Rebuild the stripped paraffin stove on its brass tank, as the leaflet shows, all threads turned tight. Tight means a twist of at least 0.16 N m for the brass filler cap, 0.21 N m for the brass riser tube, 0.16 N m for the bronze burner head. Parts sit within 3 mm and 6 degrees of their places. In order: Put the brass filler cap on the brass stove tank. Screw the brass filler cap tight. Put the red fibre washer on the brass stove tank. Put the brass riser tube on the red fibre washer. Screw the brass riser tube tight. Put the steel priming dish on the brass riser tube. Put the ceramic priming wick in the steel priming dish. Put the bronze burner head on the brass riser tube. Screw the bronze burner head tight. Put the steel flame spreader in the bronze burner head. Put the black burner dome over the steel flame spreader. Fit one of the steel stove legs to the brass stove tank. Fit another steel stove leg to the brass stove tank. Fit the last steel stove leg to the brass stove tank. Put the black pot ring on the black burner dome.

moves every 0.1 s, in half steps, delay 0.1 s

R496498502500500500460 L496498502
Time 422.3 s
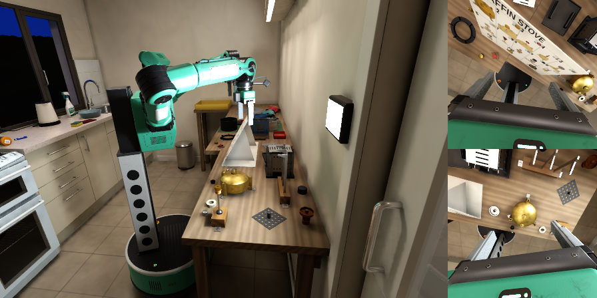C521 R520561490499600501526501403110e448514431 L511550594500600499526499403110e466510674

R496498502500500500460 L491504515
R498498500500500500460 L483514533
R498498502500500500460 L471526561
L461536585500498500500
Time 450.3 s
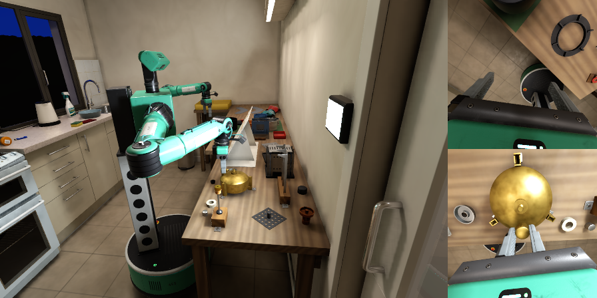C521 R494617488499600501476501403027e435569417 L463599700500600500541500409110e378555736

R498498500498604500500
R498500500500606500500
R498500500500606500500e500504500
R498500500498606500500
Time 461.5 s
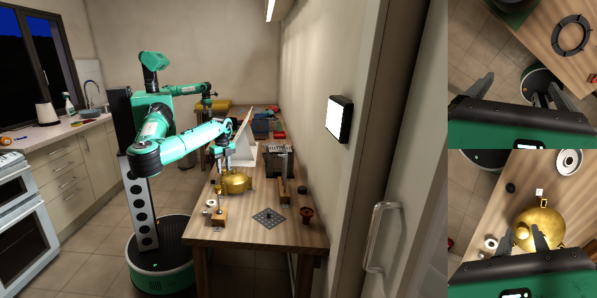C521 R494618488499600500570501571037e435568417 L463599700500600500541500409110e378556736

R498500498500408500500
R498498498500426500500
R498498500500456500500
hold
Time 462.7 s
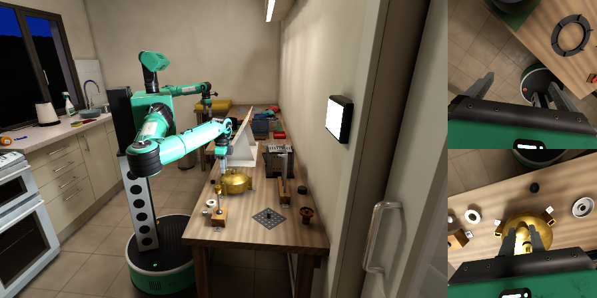C521 R494618488499600500527500596027e435568417 L463599700500600500541500409110e378556736

R498498500500572500500
R498498500500590500500
R498498500500600500500
R498498500500604500500e502502500
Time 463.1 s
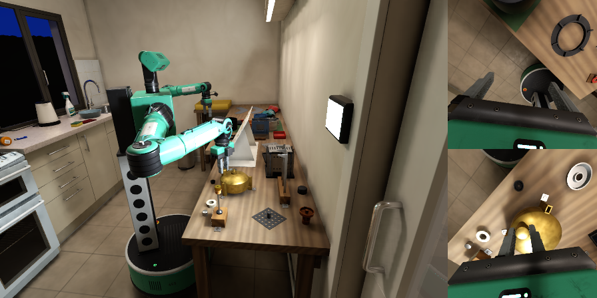C521 R494618488499600500579500562027e435568417 L463599700500600500541500409110e378556736

R498498500500604500500
R498498500500604500500
R498498500500604500500e500504500
R498498500500604500500
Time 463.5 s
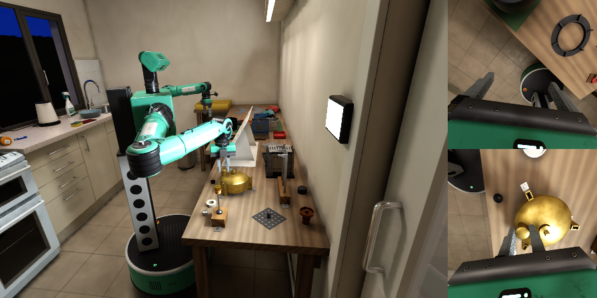C521 R494618488499600501599501489027e435569417 L463599700500600500541500409110e378556736

R498498500500604500500
R498498500500606500500
R498498500500606500500e502500500
R498498500500604500500
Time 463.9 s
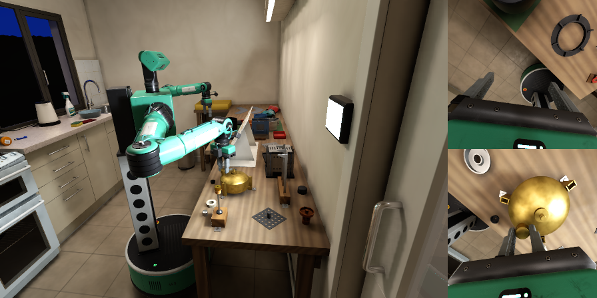C521 R494618488499600501562501422027e435569417 L463599700500600500541500409110e378556736

R498498500500604500500e504502502
R498498500498604500500
R498498500500604500500
R498498500500604500500e500504500
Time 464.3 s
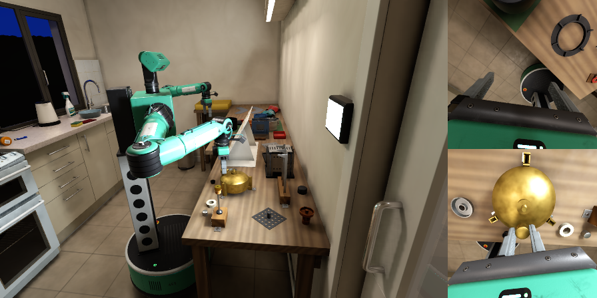C521 R494618488499600501489501401027e435568417 L463599700500600500541500409110e378556736

R498498500500604500500
R498498500500604500500
R498498500500604500500
R498498500500604500500e502502500
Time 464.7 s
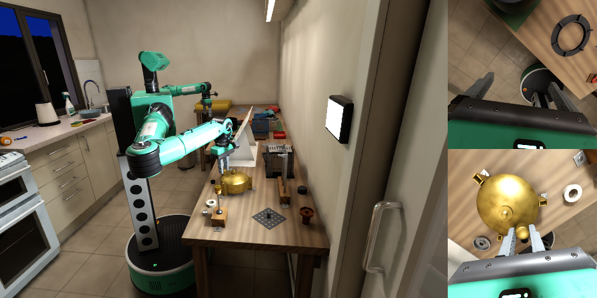C521 R494618488499600501423500436027e435568417 L463599700500600500541500409110e378556736

R498498500500606500500
R498498500500606500500
R498498500500600500500e502504502
R498500500500586500500
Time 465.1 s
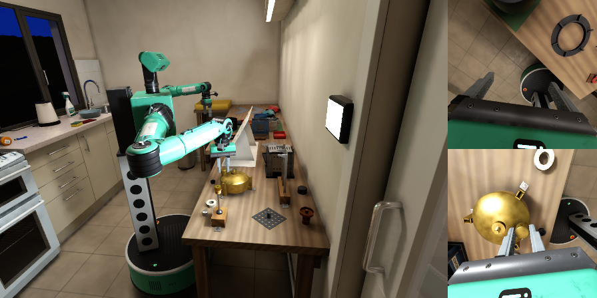C521 R494618488499600501400499506027e435569417 L463599700500600500541500409110e378556736

R498500500500566500500
R498500498498540500500
R498498498500518500500
R498498500500506500500
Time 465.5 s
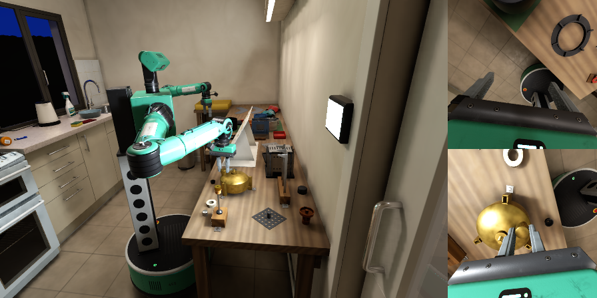C521 R494618488499600501407499537027e435569417 L463599700500600500541500409110e378556736

hold
hold
hold
R498498500500502500510
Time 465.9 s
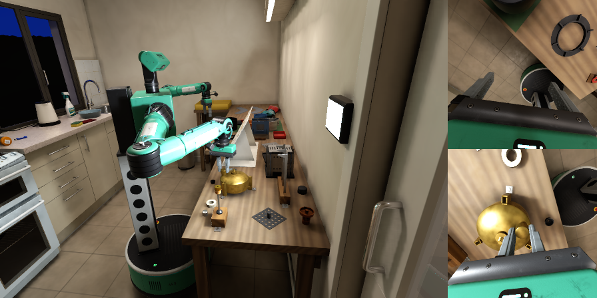C521 R494618488499600500407499538027e435569417 L463599700500600500541500409110e378556736

hold
hold
hold
R498490498
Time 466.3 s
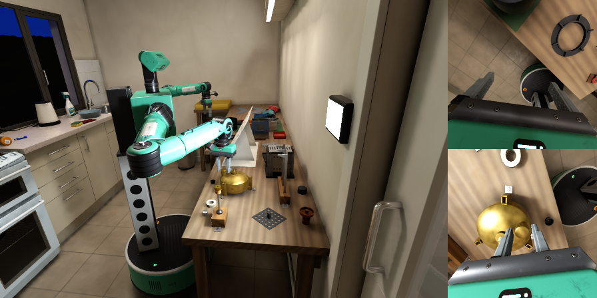C521 R494618488499600500408499539037e435569417 L463599700500600500541500409110e378556736

R498470498
R498456500
R498452500
R498462500
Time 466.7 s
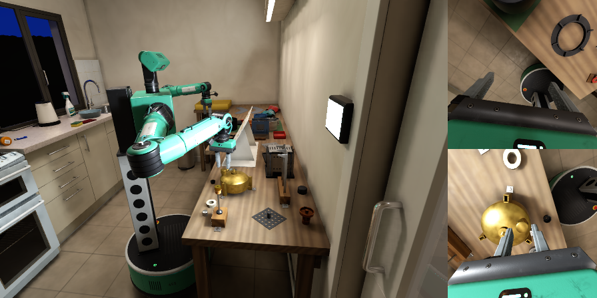C521 R494611488499600500408499539037e436569417 L463599700500600500541500409110e378556736

hold
R498496500
hold
hold
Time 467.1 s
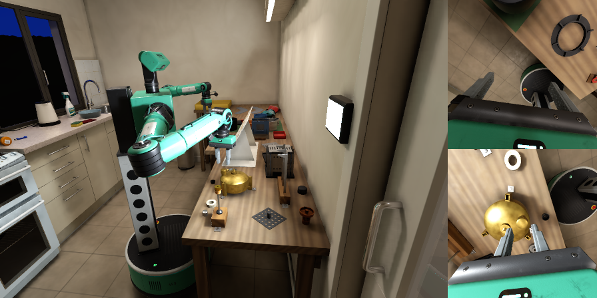C521 R494608488499600500408499539037e437568417 L463599700500600500541500409110e378556736

R498498500
R500494504500496500500
R507490509502488498500
R513484517502480498500
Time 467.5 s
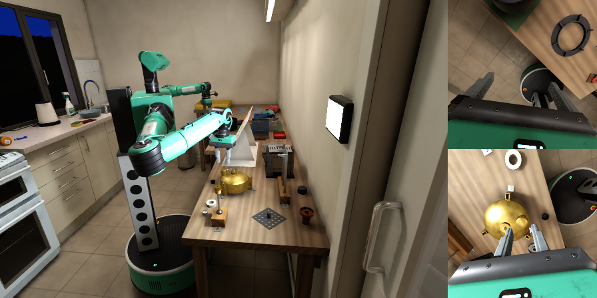C521 R495607489499600501406499535037e438567417 L463599700500600500541500409110e378556736

R518478527502472498500
R523472534500464498500
R523466542500458496500
R526460552502450496500
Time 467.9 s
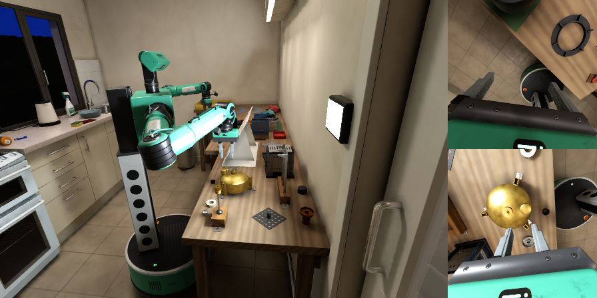C521 R500601496501600501400501510037e448561419 L463599700500600500541500409110e378556736

R525454560502444496500
R523452568502440496500e575440534
R522448574502436496500
R516444581500432496500
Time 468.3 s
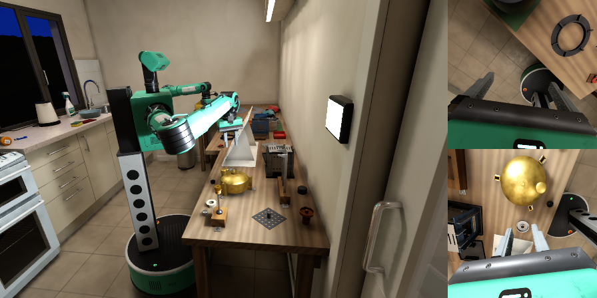C521 R505593509503600503404503471037e460553424 L463599700500600500541500409110e378556736

R509446588500428496500
R503446592500426496500e571426563
R495448595500428496500e566424571
R488450595498428498500e560424575
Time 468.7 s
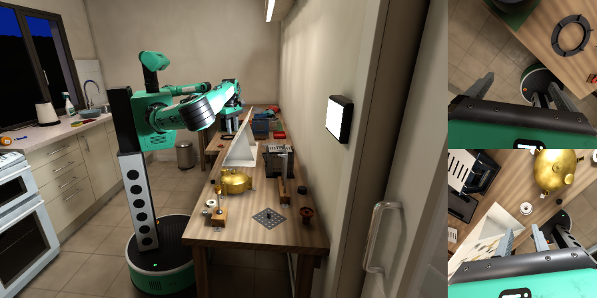C521 R507580531504600504438505422037e480534439 L463599700500600500541500409110e378556736

R481454594498428498500e554430580
R475458590498432498500e547434581
R469464587498436498500e538436579
R466468581498440500500e530440580
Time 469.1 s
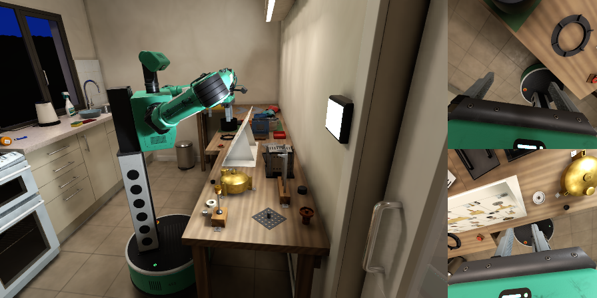C521 R502571551503600503485503401037e490519457 L463599700500600500541500409110e378556736

R464474573496444500500e524448576
R465478565496450500500e519456569
R466482555498456502500e513462561
R469486545498462502500e510468551
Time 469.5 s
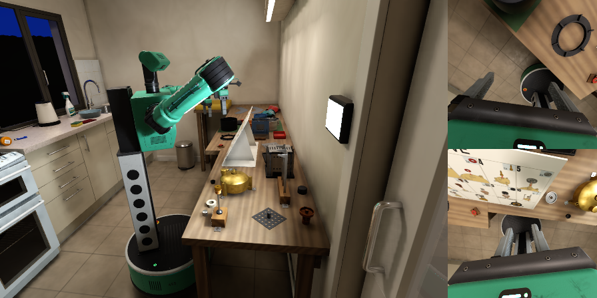C521 R495566566501600501523501403037e494508472 L463599700500600500541500409110e378556736

R473490534498470502500e507476542
R478494526500478502500e505484532
R485496515500486500500
R492496505
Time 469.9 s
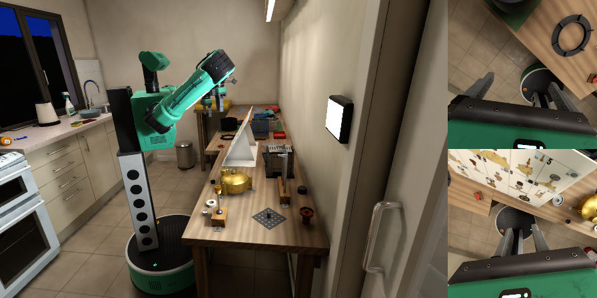C521 R490565572500600500540500409037e495504479 L463599700500600500541500409110e378556736

hold
hold
hold
hold
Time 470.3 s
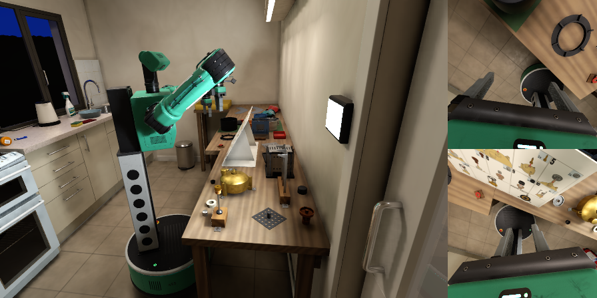C521 R490565572500600500541500409037e495504480 L463599700500600500541500409110e378556736

hold
R498500494
hold
hold
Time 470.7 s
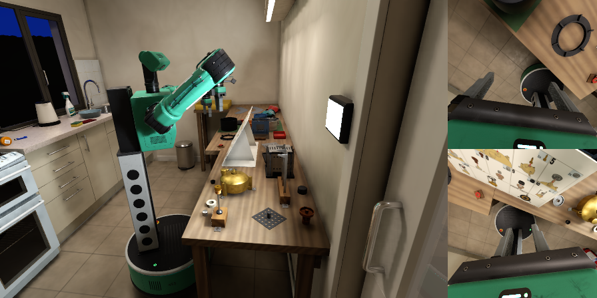C521 R490565572500600500541500409037e495504479 L463599700500600500541500409110e378556736

hold
R497516514
R497536534
R496558554
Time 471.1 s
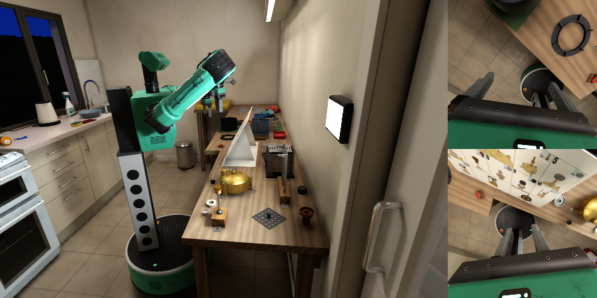C521 R490569575500600500541500409037e497504484 L463599700500600500541500409110e378556736

R496574571e535510586
R494586581e536514599
R493590585e537522607
R493592585e535532612
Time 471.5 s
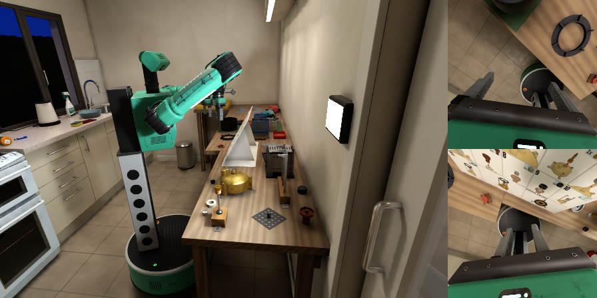C521 R489586593500600499540499409037e505507505 L463599700500600500541500409110e378556736

R495594587e529538612
R495594587e523546613
R493592587502498500500e517552611
R493588583e510554604
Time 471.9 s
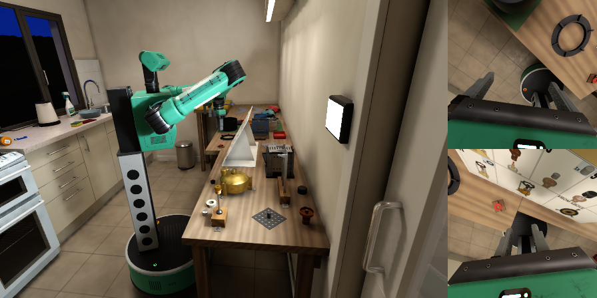C521 R488607612500600499541499409037e510516529 L463599700500600500541500409110e378556736

R494582577e505554594
R497566562
R498548546
R498532524
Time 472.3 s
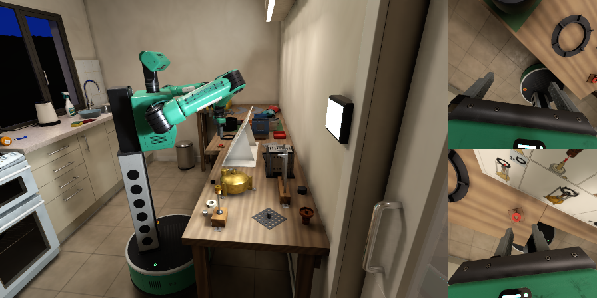C521 R487621625500600499541499409037e510525543 L463599700500600500541500409110e378556736

R499518510
R500506502
hold
hold
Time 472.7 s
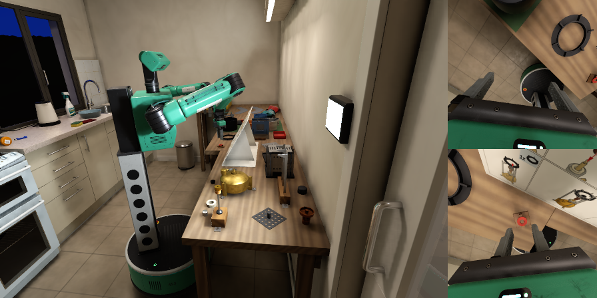C521 R487625628500600500541500409037e510528548 L463599700500600500541500409110e378556736

R498520498
R498540498
R498550498e503528516
R498548498e501526518
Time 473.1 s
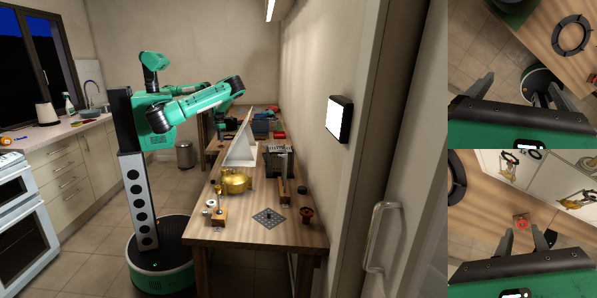C521 R487632628500600500541500409037e511532550 L463599700500600500541500409110e378556736

R498538498e501522514
R498522498
R498510498
hold
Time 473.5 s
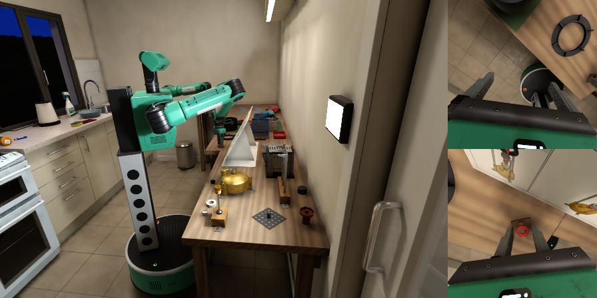C521 R487638628500600500541500409037e511535552 L463599700500600500541500409110e378556736

hold
hold
R500496498500500500482
hold
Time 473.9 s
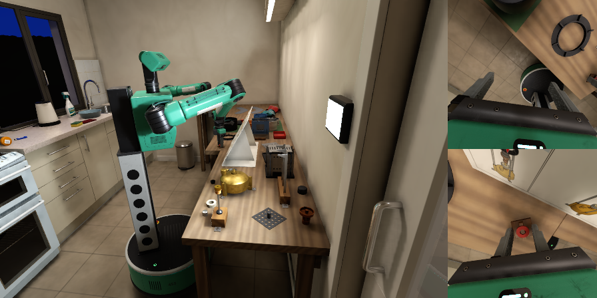C521 R487638628500600500541500409037e511536552 L463599700500600500541500409110e378556736

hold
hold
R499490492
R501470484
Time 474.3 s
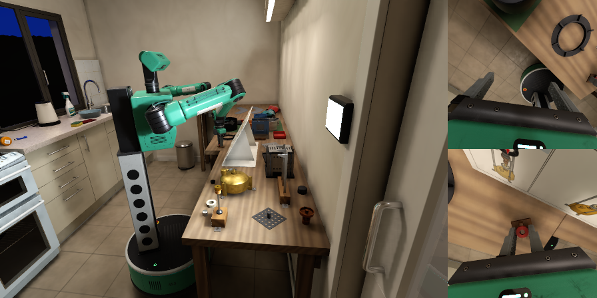C521 R487637628500600500541500409024e511535551 L463599700500600500541500409110e378556736

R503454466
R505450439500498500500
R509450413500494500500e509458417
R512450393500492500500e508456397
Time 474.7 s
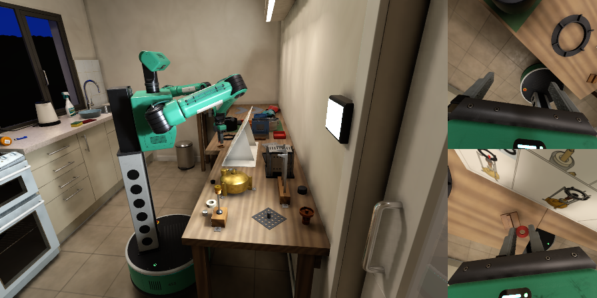C521 R489627616500600500543500410025e512527538 L463599700500600500541500409110e378556736

R513454383500490500500e503462385
R514456378500488500500e498468374
R516458376498486500500e491476366 L498498498
R516458374498486500500e481482363
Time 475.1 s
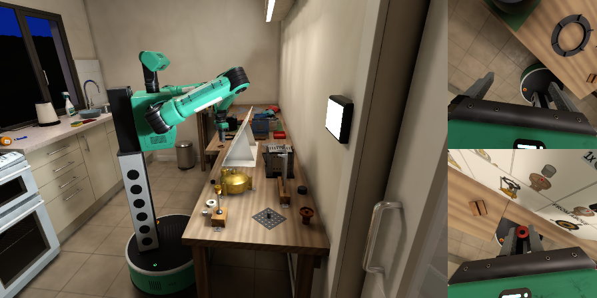C521 R492618590500600501551501414024e512519510 L463599700500600500541500409110e378556736

R514458372498486500500e471486358
R514458374498486500500e460494355
R516460374498486500500e450506353
R516462372498486500500e438514352
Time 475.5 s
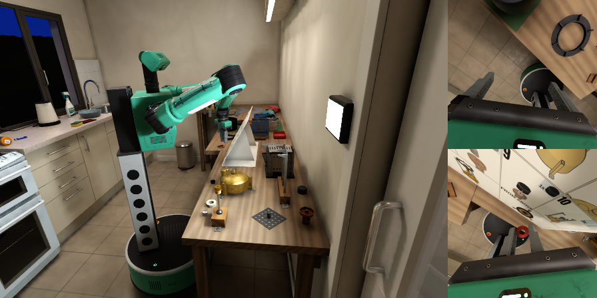C521 R495609564500600501560501420024e503518478 L463599700500600500541500409110e378556736

R516468370498484500500e426526355
R516478368498484500500e420556356
R516486368498486500500e415584360
R517490366498486500500
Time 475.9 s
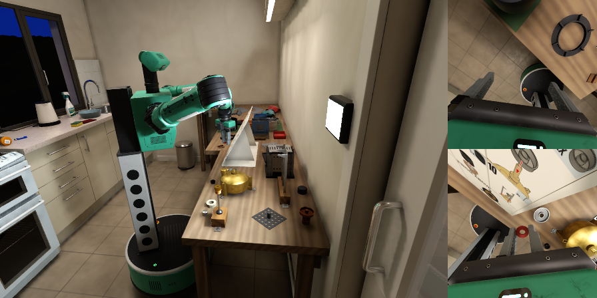C521 R499604537500600501568501427024e486529446 L463599700500600500541500409110e378556736

R517492366496486500500e397596388
R515492366496486500500e394604408
R516492368496486500500e394598426
R516496372498488500500e397588444
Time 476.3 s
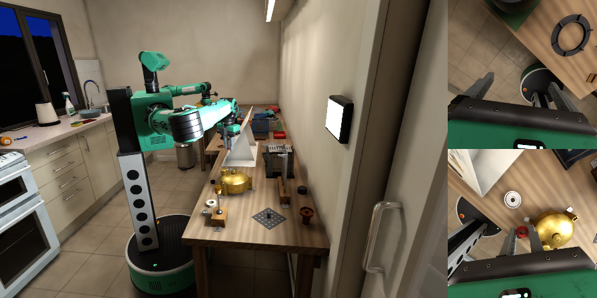C521 R503602509500600501576501435024e462551425 L463599700500600500541500409110e378556736

R513502387498490500500
R510510403
R508520429496498500500
R505532457
